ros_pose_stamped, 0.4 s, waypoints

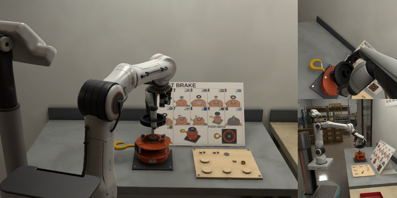R 628 -1 1020, 0 0 -100, 94 34 0, 100, tips 23 5 177, 34 126 178, 9 127 178, -15 61 79, -31 60 72. Base. Camera -734 -374 1648, 90 26 -36, 27 -96 0
pose: {position: {x: 0.6281, y: -0.0014, z: 1.0201}, orientation: {x: 0.573, y: 0.819, z: 0.001, w: 0.001}}
gripper: {position: 0.1004}
thumb: {thumb_x: 0.0225, thumb_y: 0.0046, thumb_z: 0.1771}
index: {index_x: 0.0336, index_y: 0.1260, index_z: 0.1779}
middle: {middle_x: 0.0088, middle_y: 0.1267, middle_z: 0.1778}
ring: {ring_x: -0.0147, ring_y: 0.0605, ring_z: 0.0791}
little: {little_x: -0.0312, little_y: 0.0595, little_z: 0.0720}
base: {forward: 0.0000, left: 0.0000, turn_left: 0.000}

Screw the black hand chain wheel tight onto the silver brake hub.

pose: {position: {x: 0.6284, y: -0.0014, z: 0.9980}, orientation: {x: 0.573, y: 0.819, z: 0.001, w: 0.001}}
gripper: {position: 0.0859}
thumb: {thumb_x: 0.0215, thumb_y: 0.0196, thumb_z: 0.1771}
index: {index_x: 0.0329, index_y: 0.1181, index_z: 0.1784}
middle: {middle_x: 0.0089, middle_y: 0.1199, middle_z: 0.1770}
ring: {ring_x: -0.0150, ring_y: 0.0610, ring_z: 0.0786}
little: {little_x: -0.0305, little_y: 0.0595, little_z: 0.0720}
base: {forward: -0.0001, left: 0.0001, turn_left: 0.000}
